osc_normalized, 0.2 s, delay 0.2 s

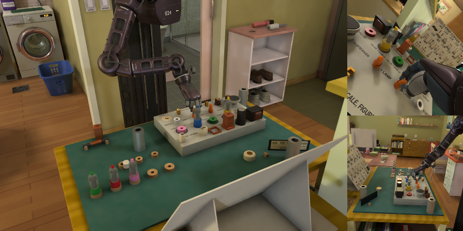R 381 -190 85, 0 1 -100, 96 -29 0, 6, tips 9 31 104, 20 49 105, 5 49 104, -9 35 48, -18 35 43. Base. Camera 999 -1020 640, -58 66 -49, 76 64 -4

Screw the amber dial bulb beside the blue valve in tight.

[0.001, -0.002, -0.001, 0.000, 0.000, 0.000, 1.00, 0.009, 0.030, -0.012, -0.004, -0.011, -0.006, 0.000, -0.016, -0.002, 0.000, 0.000, 0.000, 0.000, 0.000, 0.000, 0.000, 0.000, 0.000]
